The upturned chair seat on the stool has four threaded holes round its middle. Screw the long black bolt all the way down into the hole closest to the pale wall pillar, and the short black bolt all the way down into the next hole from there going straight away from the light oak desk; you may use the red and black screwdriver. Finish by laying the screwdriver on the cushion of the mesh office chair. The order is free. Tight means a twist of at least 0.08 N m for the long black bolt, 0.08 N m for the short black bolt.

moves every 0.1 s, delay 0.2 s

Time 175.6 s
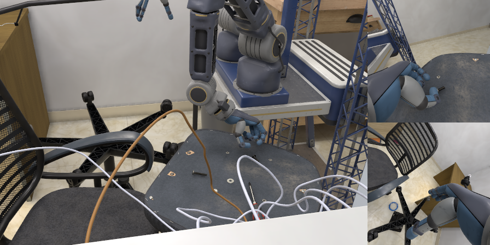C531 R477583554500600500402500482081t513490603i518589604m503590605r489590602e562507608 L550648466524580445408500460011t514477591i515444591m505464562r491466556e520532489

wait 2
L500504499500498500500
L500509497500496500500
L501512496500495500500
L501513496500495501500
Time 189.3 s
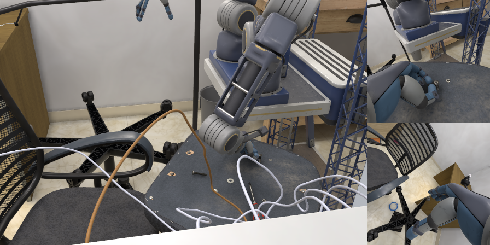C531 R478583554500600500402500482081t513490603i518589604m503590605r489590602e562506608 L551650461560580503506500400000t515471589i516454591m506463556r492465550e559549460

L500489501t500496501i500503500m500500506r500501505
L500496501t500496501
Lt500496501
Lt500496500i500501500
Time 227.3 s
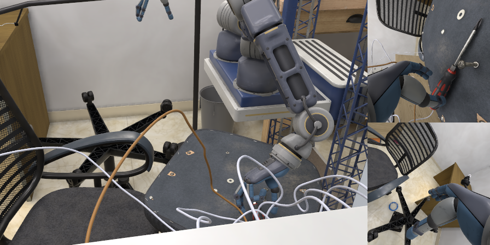C531 R478583554500600500402500482081t513490603i518589604m503590605r489590602e562506608 L542646403500592461600500498050t513492605i520430605m505429605r492466555e537546466

L501508498510499500500t500499500i500501500m500501500r500500501
L501507499507499500500t500493500i500504500m500504500r500500499
L501505500504499500500t500501500i500499500m500501500r500500501
L501503500502500500500i500499500
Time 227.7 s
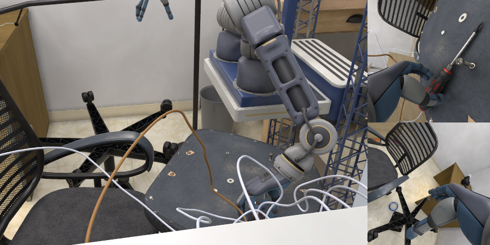C531 R478583554500600500402500482081t513490603i518589604m503590605r489590602e562506608 L543650402500597476600500500043t513488605i520432605m505432605r492466555e537551462

L500500500m500499500
hold
Lt500495500i500505500m500505500
hold
Lt500495500i500505500m500505500
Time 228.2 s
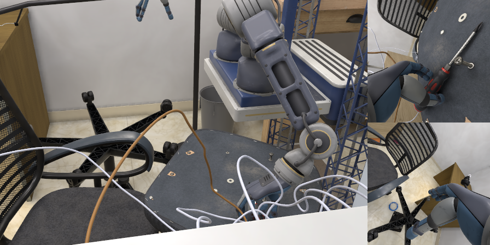C531 R478583554500600500402500482081t513490603i518589604m503590605r489590602e562506608 L542651402500597477600500500045t513489605i520432605m505432605r492466556e537552462

Lt500495500i500505500m500505500
Lt500496500i500505500m500505500
Lt500496500i500505500m500505500
Lt500495500i500505500m500505500
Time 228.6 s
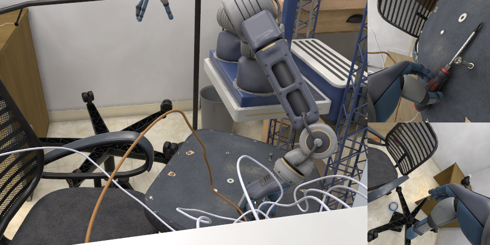C531 R478583554500600500402500482081t513490603i518589604m503590605r489590602e562506608 L542651402500597477600500500032t513483605i520438605m505439605r492466556e537552462

Lt500495500i500505500m500505500
Lt499500500i500505500m500501500
Lt500498499i500501500m500502499
Lt500492498i500502499m500504498r500500499
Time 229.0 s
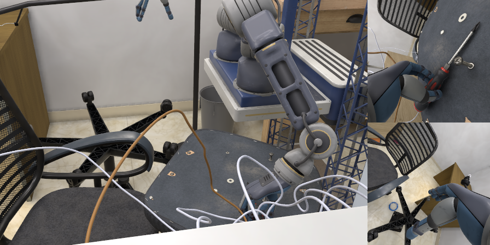C531 R478583554500600500402500482081t513490603i518589604m503590605r489590602e562506608 L542651402500597477600500500024t513480605i520444606m505443606r492466556e537552462

Lt501484496i499505498m500507497r500500497
Lt502480495i499508498m500509497
hold
L501498501t502482495i499508498r500500498
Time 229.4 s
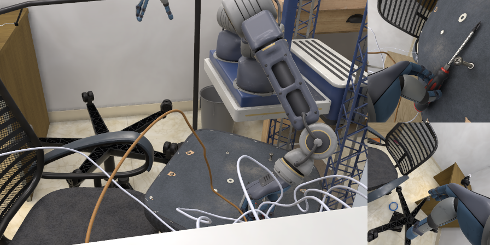C531 R478583554500600500402500482081t513490603i518589604m503590605r489590602e562506608 L542651402500597477600500500022t513479604i520445605m505444605r492466554e537552462

L501496501t501483495r500500498
L501492501m499510496r500500498
L500488502
L500484505r500500498
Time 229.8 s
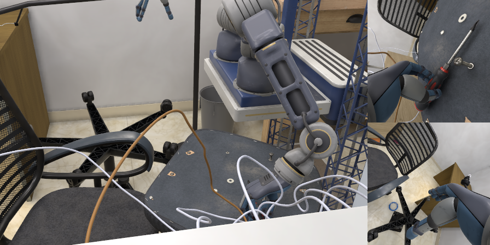C531 R478583554500600500402500482081t513490603i518589604m503590605r489590602e562506608 L543650402500597477600500500021t513478605i520445605m506443606r492466552e537551462

L500481507
L500479509
L501479510r500499498
L501482509
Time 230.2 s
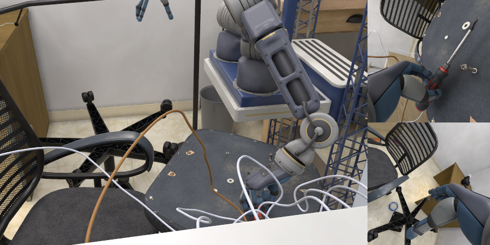C531 R478583554500600500402500482081t513490603i518589604m503590605r489590602e562506608 L542644404500597477600500500021t513478605i520445605m505443605r492466550e537546466

L501490505
L501496502
Lr500499499
hold
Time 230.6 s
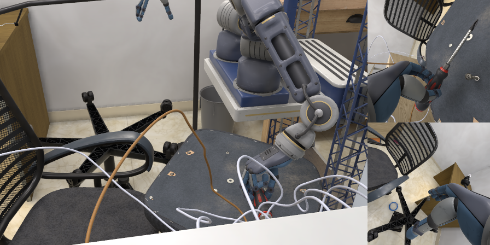C531 R478583554500600500402500482081t513490603i518589604m503590605r489590602e562506608 L542638407500597477600500500021t513478605i520445605m505443605r492465548e537542469

L502498503500498500500
L506497510500493500500
L510495518500487500500
L514493525500481500500
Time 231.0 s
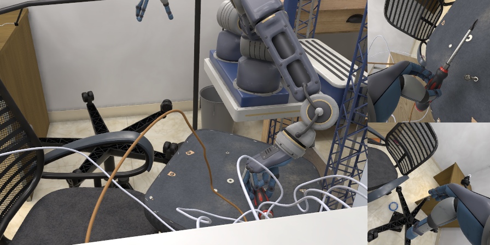C531 R478583554500600500402500482081t513490603i518589604m503590605r489590602e562506608 L543638409501597478600500504021t513478605i520445605m505443605r492464547e537540471

L517494529500478500500
L518496531500477500500
L518499532500477500500
L518502532500477500500e499486518
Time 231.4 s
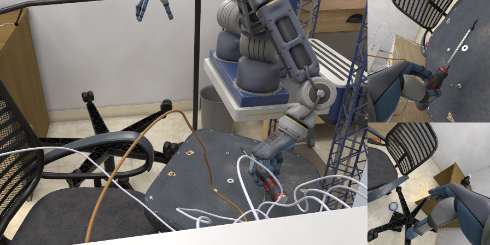C531 R478583554500600500402500482081t513490603i518589604m503590605r489590602e562506608 L550636421508597479594500535021t513478605i520445605m505443605r492464547e537531480

L517505530500478500500
L516509527500480500500
L513513522500483499500
L508518513500490499500
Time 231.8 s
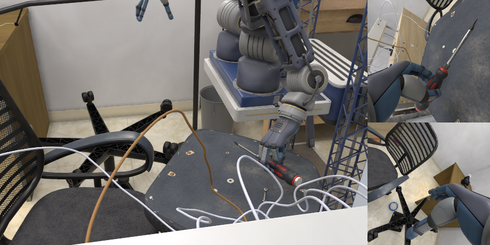C531 R478583554500600500402500482081t513490603i518589604m503590605r489590602e562506608 L557638434514597482577500564021t513478605i520445605m505443605r492464547e537526485

L504520505500496500500
L501519501
L501515500
L500510500
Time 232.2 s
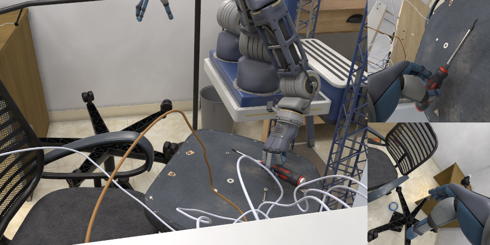C531 R478583554500600500402500482081t513490603i518589604m503590605r489590602e562506608 L559647438516597484571500571021t513478605i520445605m505443605r492464547e534532479

L500506500
L500503500
L501502501
L501500501
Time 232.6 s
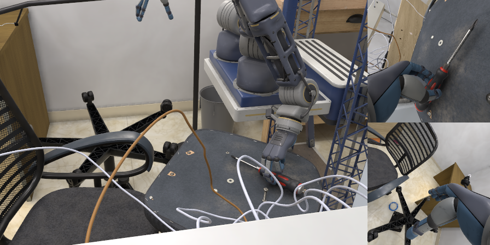C531 R478583554500600500402500482081t513490603i518589604m503590605r489590602e562506608 L559651438516597484571500571021t513478605i520445605m505443605r492464547e533535476

hold
hold
hold
L501500500t501487497i499506498m500507498
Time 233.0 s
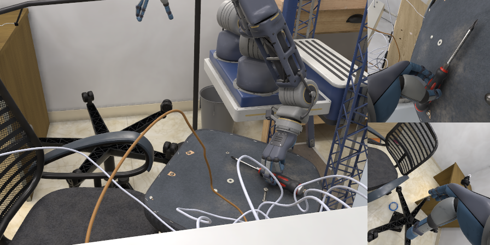C531 R478583554500600500402500482081t513490603i518589604m503590605r489590602e562506608 L559651438516597484571500571021t513478605i520445605m505443605r492464547e533536476

Lt500496499i500502499m500502499
Lt500501500i500499500m500499500
Lt500503500i500497500m500497500
Lt500505500i500495500m500495500
Lt500513500i500486500m500486500r500501504
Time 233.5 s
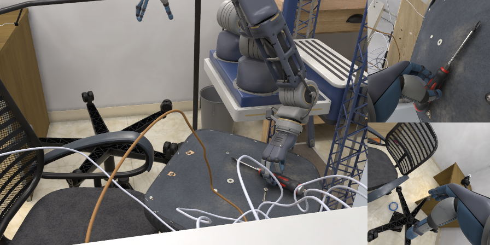C531 R478583554500600500402500482081t513490603i518589604m503590605r489590602e562506608 L559651438516597484571500571024t513480605i520444605m505442606r492464547e533536476

Lt500511500i500488500m500489500r500502505
Lt500507500m500494500r500502505
Li500498500r500501505
hold
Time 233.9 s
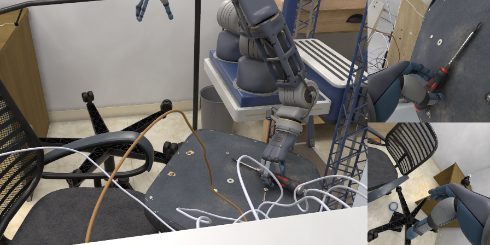C531 R478583554500600500402500482081t513490603i518589604m503590605r489590602e562506608 L559651438516597484571500571048t513491605i520431605m506430606r492466551e533536476

L501499500501500501500t500501500i500499500m500499500
L502496499504500504500
L504491496507499508500t500502500i500497500m500497500
L507487494511499513500e524493497
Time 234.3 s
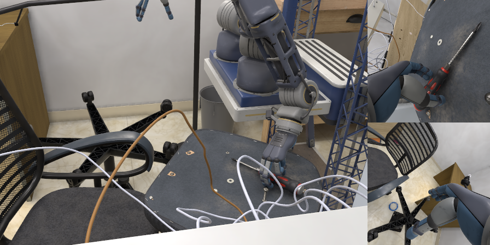C531 R478583554500600500402500482081t513490603i518589604m503590605r489590602e562506608 L559651438515598485571500571050t513492605i520430605m506430606r492467555e535535476

L510485492515499516500t500503500i500497500m500497500e528497492
L513487490518498518500e530504486
L514489489519498519500t500502500i500498500m500498500e529513480
L514492490520498520500
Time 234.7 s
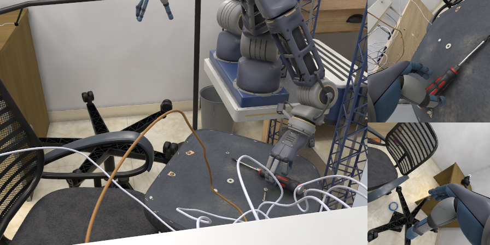C531 R478583554500600500402500482081t513490603i518589604m503590605r489590602e562506608 L562646435495600503570501572055t513494605i520427605m506427606r492467555e546534473

L514494490520498521500t500502500m500498500
L513498490519498521500
L512502491519498520500i500499500
L512505492519498520500
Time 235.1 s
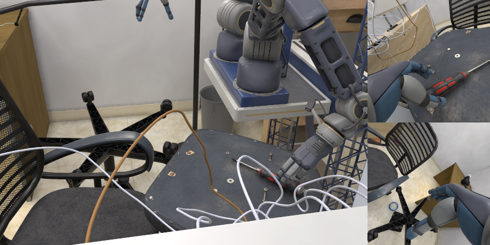C531 R478583554500600500402500482081t513490603i518589604m503590605r489590602e562506608 L567642431465589530567501574059t513496605i520425605m506425606r492467555e559545462

L512506492519498520500t500501500i500499500
L510505493516498517500
L507504496512498512500
L504502498506499507500
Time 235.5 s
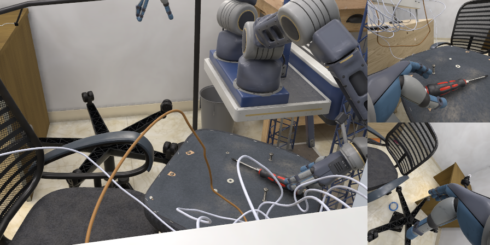C531 R478583554500600500402500482081t513490603i518589604m503590605r489590602e562506608 L571644428441563550565500576060t513497605i520424605m506424606r492467555e573560454

hold
hold
hold
hold
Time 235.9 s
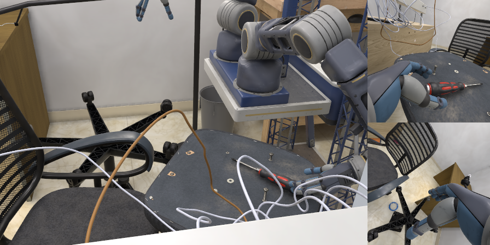C531 R478583554500600500402500482081t513490603i518589604m503590605r489590602e562506608 L572645428435553554564500577061t513498605i520424605m506424606r492467555e576564453

L497503501500501500500t500501500
L493507502500503500500t500497500i499502500m500502499
L491510503500504500500i500503500m500503500
L490510504500504500500i500504500m500504500
L491510504500504500500t500497500i500503500
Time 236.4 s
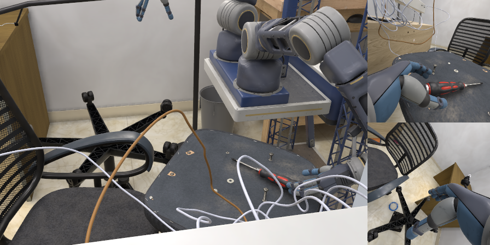C531 R478583554500600500402500482081t513490603i518589604m503590605r489590602e562506608 L570647428436553556566500575059t513497605i520425605m506425605r492467555e574566452

L493508503500504500500t500499500i500501500m500501500
L496504502t500495500i500502500m500503500r500499499
Lt500497500i500505500m500505500r500500501
Lt500497500m500505500r500500501
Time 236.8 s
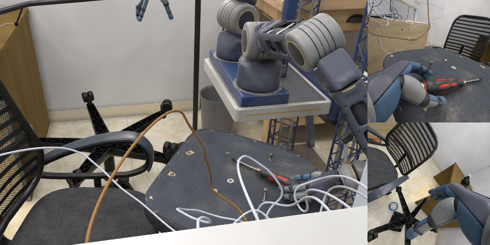C531 R478583554500600500402500482081t513490603i518589604m503590605r489590602e562506608 L566651429440553560570500571053t513494605i520428605m506428605r492467555e572568451

Lt500497500i500505500m500505500
Lt500496500i500505500m500506500
Li500505500m500506500
Lt500496500i500505500m500506500
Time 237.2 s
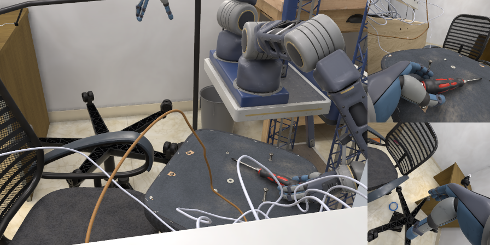C531 R478583554500600500402500482081t513490603i518589604m503590605r489590602e562506608 L566651429440553560570500571043t513490605i520434605m506434606r492466556e572568451

Lt500495500i500505500m500506500
Li500505500m500506500
Lt500495500i500505500m500506500
Lt500494500i500506500m500506500
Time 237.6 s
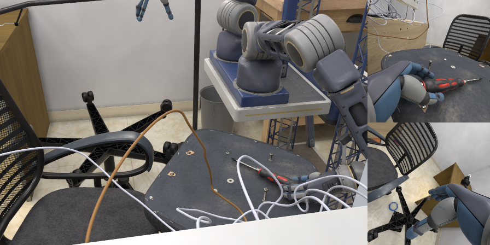C531 R478583554500600500402500482081t513490603i518589604m503590605r489590602e562506608 L566651429440553560570500571031t513485605i520440605m506442606r492466556e572568451

Lt500498499i500501499m500501499
Lt500493498i499502499m500502498r500500499
Lt500492498i499502499m500503498r500500497
L500497501
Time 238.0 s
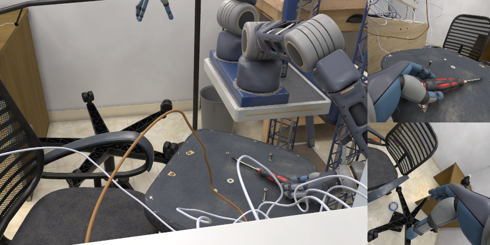C531 R478583554500600500402500482081t513490603i518589604m503590605r489590602e562506608 L566651429440553560570500571027t513484605i520443605m506445606r492466556e572568451

L500494501t500494499i500504499
L500490501r500500498
L500486501r500500498
L499483502
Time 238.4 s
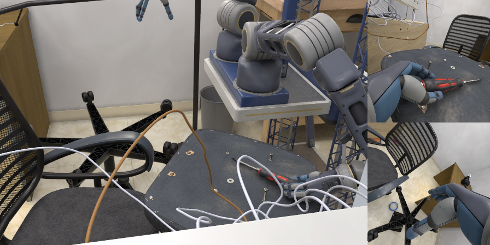C531 R478583554500600500402500482081t513490603i518589604m503590605r489590602e562506608 L566650430440553560570500571026t513482604i520443605m506445605r492466553e572567452

L498481503
L497480504i499502500r500499499
L496480505
L495481506
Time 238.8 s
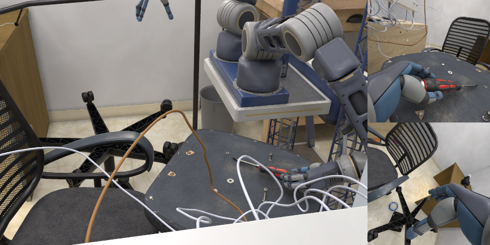C531 R478583554500600500402500482081t513490603i518589604m503590605r489590602e562506608 L565642430440553560570500571025t512482604i520444605m506445605r492466551e570560454

L495481506
L495481507
L495483507
L497489504
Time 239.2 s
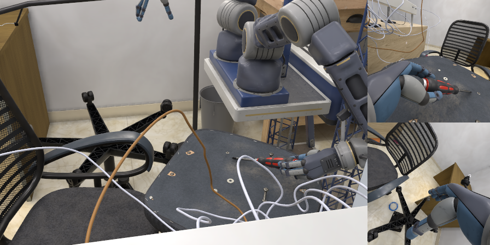C531 R478583554500600500402500482081t513490603i518589604m503590605r489590602e562506608 L563634433440553560570500571025t513482604i520444605m506445605r492465550e567553458

hold
hold
hold
L496487506495500496500t502488498i500504499m499507498
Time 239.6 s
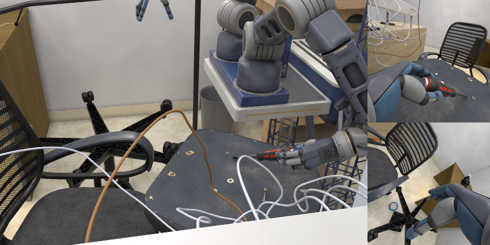C531 R478583554500600500402500482081t513490603i518589604m503590605r489590602e562506608 L561631434440553560570500571025t513482604i520444605m506445605r492465550e566551459

L490473513489500491500t502481495i499508498m499510496r500499499
L483460520484500486500t503477493i499510497m499512495r500499498
L479454524480500482500t502477493m500513495
L477456527479501482500r500499498
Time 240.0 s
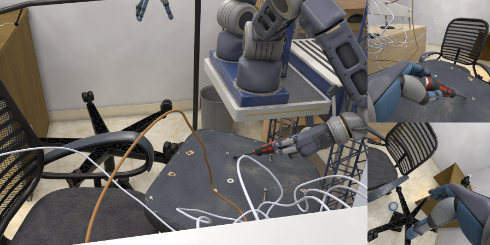C531 R478583554500600500402500482081t513490603i518589604m503590605r489590602e562506608 L557622439447568551570501571022t513480604i520446605m505445605r492465549e559535470

L477461528481501483500
L477466528482500484500
L478472528483500486500
L478476527484500486500
